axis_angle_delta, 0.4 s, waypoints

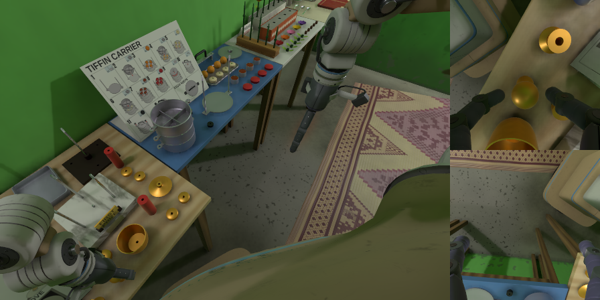R 300 -387 229, 0 1 -100, -49 87 1, 126, tips 0 -74 146, 0 74 147. L 252 178 43, -1 0 -100, 50 87 0, 48, tips 0 32 146, 0 -32 146. Base. Camera 85 -36 622, 52 -28 -81, -48 -88 0

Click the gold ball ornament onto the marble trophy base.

right position: 0.0 0.0 0.0; index: 0.0 0.0 0.0
left position: -0.1 0.0 -0.5; rotation: -0.40 -0.63 -0.67 0.7; gripper: 4.8; thumb: 0.0 0.0 0.0; index: 0.0 0.0 0.0
base: 0.0 0.0 -0.1
